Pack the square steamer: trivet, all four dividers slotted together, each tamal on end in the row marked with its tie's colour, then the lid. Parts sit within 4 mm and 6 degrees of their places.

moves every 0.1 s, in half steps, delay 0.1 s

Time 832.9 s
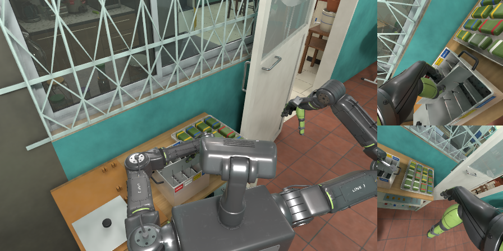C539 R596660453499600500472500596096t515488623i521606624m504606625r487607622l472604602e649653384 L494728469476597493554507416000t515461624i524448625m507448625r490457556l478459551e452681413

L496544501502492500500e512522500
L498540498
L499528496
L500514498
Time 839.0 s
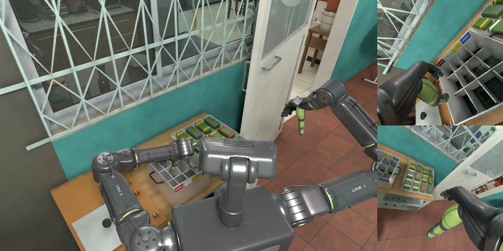C539 R596660453499600500472500596096t515488623i521606624m504606625r487607622l472604602e649652384 L470724453484599495558505419050t515486624i524421625m507421625r490460566l478461560e427669403

L408484439503504491500
L405484438503504491500
L405484438503502491500
L405486438502502490500
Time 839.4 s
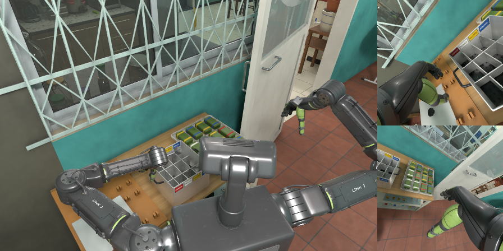C539 R596660453499600500472500596096t515488623i521606624m504606625r487607622l472604602e649653384 L450721440491600498556503417050t515486624i524421625m507421625r490460566l478461560e405669383

L410486441502504490500
L415486444503504491500
L430490454501502494500
L452492467501502496500
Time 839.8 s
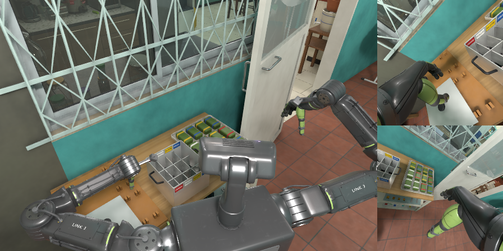C539 R596660452499600500472500596096t515488623i521606624m504606625r487607622l472604602e649653384 L432718428498600500554501416050t515486624i524421625m507421625r490460566l478461560e392670356

L473496482
L489498494
hold
hold
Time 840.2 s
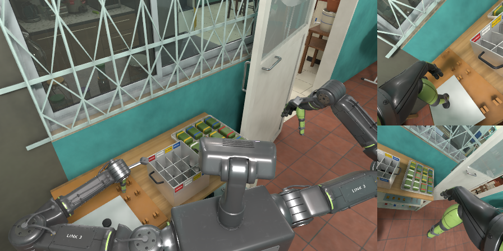C539 R596660452499600500472500596096t515488623i521606624m504606625r487607622l472604602e649653384 L427718424500600501554501416050t515486624i524421625m507421625r490460566l478461560e390671345

hold
hold
hold
L500500502
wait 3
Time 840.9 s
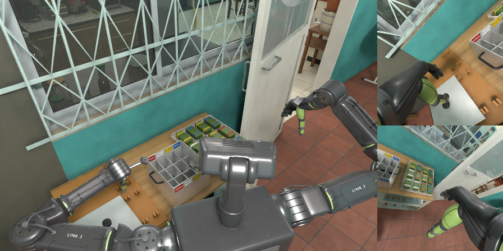C539 R596660452499600500472500596096t515488623i521606624m504606625r487607622l472604602e649653384 L427718425499600501554501416050t515486624i524421625m507421625r490460566l478461560e390671345

B501497503
B503490514
B506479528
B510468543
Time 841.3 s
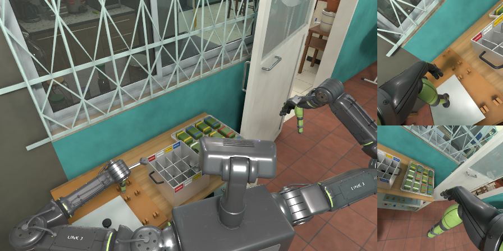C539 R594660455500600500469500595096t515488623i521606624m504606625r487607622l472604602e650653387 L427718423500600501556501417050t515486624i524421625m507421625r490460566l478461560e392671344

B514459554
B516452563
B518447569
B519446573
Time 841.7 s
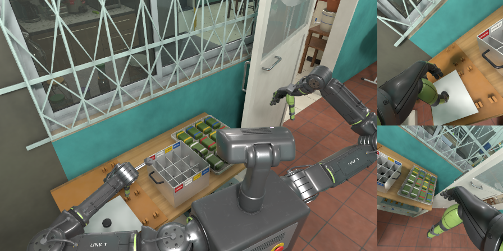C539 R591660478499600500453500588096t515488623i521606624m504606625r487607622l472604602e656653416 L431718418499600501569501428050t515486624i524421625m507421625r490460566l478461560e407671334

B519447573
B517450569
B516454561
B513461551
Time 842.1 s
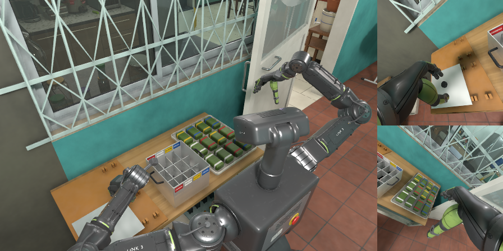C539 R580660504499600499435500576096t515488623i521606624m504606625r487607622l472604602e656653458 L436718411499600500583501444050t515486624i524421625m507421625r490460566l478461560e431671324

B510470540
B506481526
B502492511
hold
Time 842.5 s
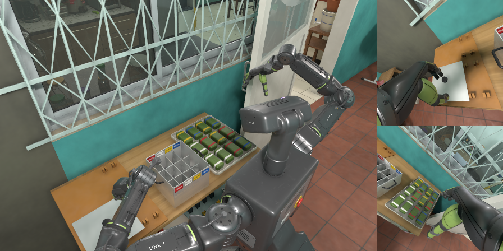C539 R572661516500600499428500569096t515488623i521606624m504606625r487607622l472604602e652652482 L439718409499600500588501453050t515486624i524421625m507421625r490460566l478461560e446671320

hold
hold
hold
hold
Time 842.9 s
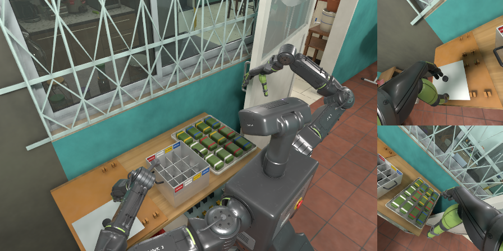C539 R572660514500600500428500569096t515488623i521606624m504606625r487607622l472604602e652653482 L439718407499600501588501453050t515486624i524421625m507421625r490460566l478461560e446671320

hold
hold
hold
Rm500499500
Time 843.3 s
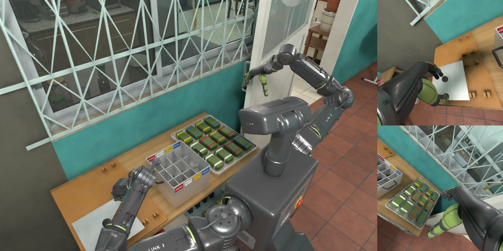C539 R572660515500600500428500569096t515488623i521606624m504606625r487607622l472604602e652653482 L439718408499600500588501453050t515486624i524421625m507421625r490460566l478461560e446671320

Ri498500500m500488501r500494501l500499500
Ri496500500m500457488r500467498l502482507
Ri495500500m502442464r502439474l505451500
Rm502457455r502446453l507438474
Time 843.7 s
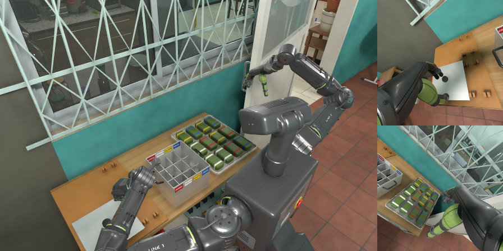C539 R572660515500600500428500569087t515488623i518605624m504575620r487583622l473593607e652653482 L439718408499600500588501453050t515486624i524421625m507421625r490460566l478461560e446671320

Ri498500500m502481466r504471452l505457454
Rr502493474l503486462
Rm500498493r500499492l501500481
Rm500500495r500500494l501501493
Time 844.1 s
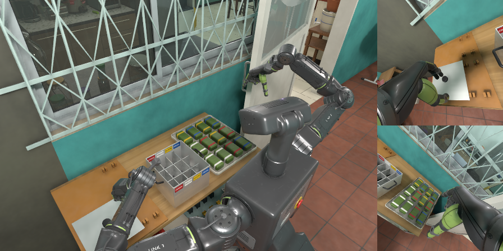C539 R572660515500600500428500569072t515488623i515605624m506543578r490540571l478539565e652653482 L439718408499600500588501453050t515486624i524421625m507421625r490460566l478461560e446671320

R498504498500498500500t500510501i500490501m500500497
R493514495502494500500t500512501i500489501
R487532492504486499500t500514501i500487501r500500499
R480552489504476499500t500512500i500488500
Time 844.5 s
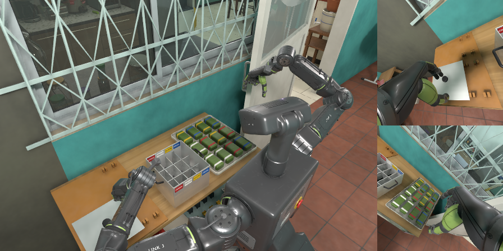C539 R571663514500600501426499567056t515498624i515595625m506543574r490540566l479539560e652654483 L439718408499600501588501453050t515486624i524421625m507421625r490460566l478461560e446671320

R474568486506470499500t500504501i500494501
R469580482506464499500t500515500i500485500m500500498r500501498l500500498
R467584481508462499500t500503500i500497500m501500500r500501500l500499500e448636540
R467586481508462499500t501514499i501486499m500500498r500500498l500500499e454622519
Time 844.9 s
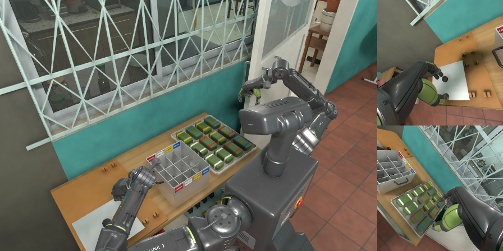C539 R565678511499600505412497547036t515511625i515581626m506543573r490540565l479539559e647674491 L439718408499600500588501453050t515486624i524421625m507421625r490460566l478461560e446671320

R469586481508462499500t500497500i500504500m500500501r500500501l500500501e464606501
R469586481508462499500
R469586481506462499500t499494500i499508500
R469584481506462499500
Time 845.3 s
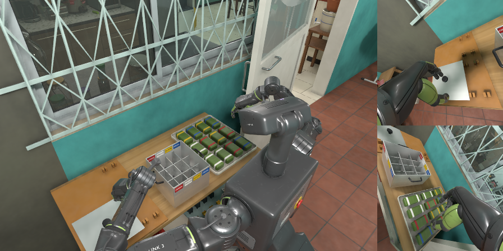C539 R558697508497599511402495520037t515511625i515582626m506543574r490541566l479539559e638699492 L439718408499600500588501453050t515486624i524421625m507421625r490460566l478461560e446671320

R469586481508462501500
R469586481508462501500
R469586481508462499500
R469584482508462499500
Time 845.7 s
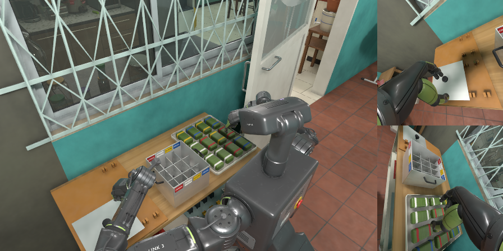C539 R551716504494599515400495492039t515510625i515584626m506543574r490541566l479539560e635713487 L439718408499600500588501453050t515486624i524421625m507421625r490460566l478461560e446671320

R469584482508462501500
R469584481508462501500
R471584480508462499500e483534480
R471584482508462499500
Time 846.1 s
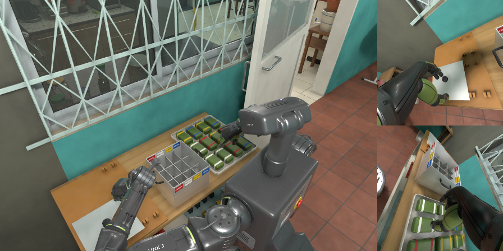C539 R545735500490598518407497464039t515510625i515584626m506543574r490541566l479539560e634720482 L439718408499600500588501453050t515486624i524421625m507421625r490460566l478461560e446671320

R471580482506464501500
R473574484506468501500
R478560487506472501500
R484542490504480499500
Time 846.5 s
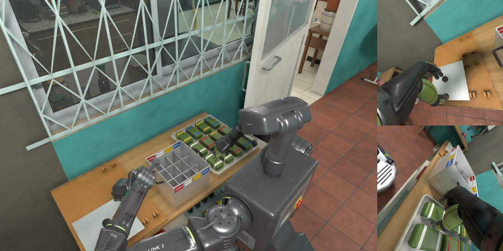C539 R538752496485597520419499441039t515510625i515584626m506543574r490541566l479539560e629726479 L439718408499600500588501453050t515486624i524421625m507421625r490460566l478461560e446671320

R493524495502488500500
R498508498
hold
hold
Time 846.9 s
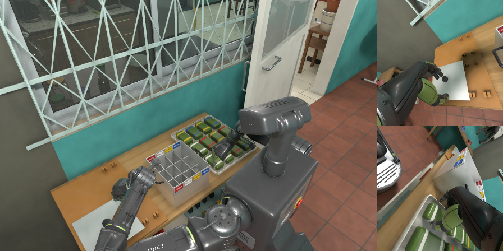C539 R537757495483597520424500435039t515510625i515584626m506543574r490541566l479539560e627728478 L439718408499600500588501453050t515486624i524421625m507421625r490460566l478461560e446671320

hold
hold
hold
R502496500
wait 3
R502504500
R504512499500502502500
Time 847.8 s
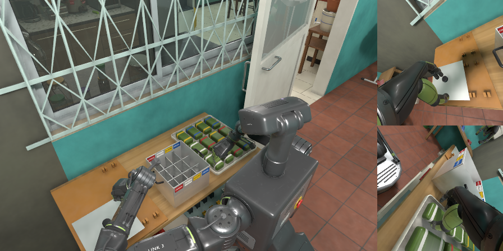C539 R537757495483597520424500435039t515510625i515584626m506543574r490541566l479539560e627728478 L439718408499600500588501453050t515486624i524421625m507421625r490460566l478461560e446671320

R504522499
R504528499
R502528500
R502526500
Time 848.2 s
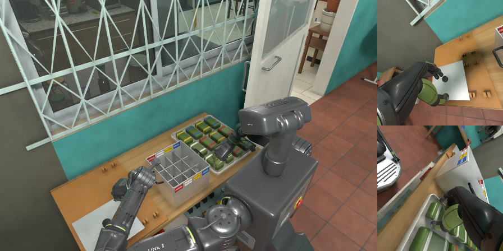C539 R537761496483596520423500436039t515510625i515584626m506543574r490541566l479539560e628729476 L439718408499600500588501453050t515486624i524421625m507421625r490460566l478461560e446671320

R500520500498500502500
R500512500
hold
hold
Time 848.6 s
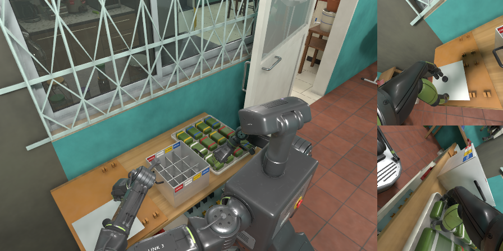C539 R537766496482596520423499436039t515510625i515584626m506543574r490541566l479539560e629730475 L439718408499600500588501453050t515486624i524421625m507421625r490460566l478461560e446671320

Rt500506500i500496500
hold
Ri500495500
Rt500501500i500498500
